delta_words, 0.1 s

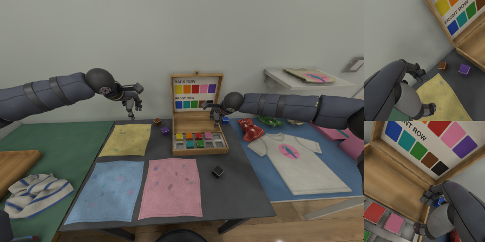R 173 443 486, 1 100 0, -3 0 100, 43, tips 15 18 124, 24 76 125, 6 76 125, -10 40 66, -21 39 59. L -213 348 446, 0 100 0, -9 0 -100, 51, tips 15 -14 124, 24 -80 126, 7 -81 125, -10 -40 65, -21 -39 59. Base. Head 5 42. Camera 1370, 0 67 74, 100 0 0

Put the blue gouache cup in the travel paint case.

R right 32 down 1 away 34 cw 2 open 2t500499500i500501500m500501500r500500500l500500500 L right 0 open 1t500500500i500500500m500500500r500500500l500500500 E500500
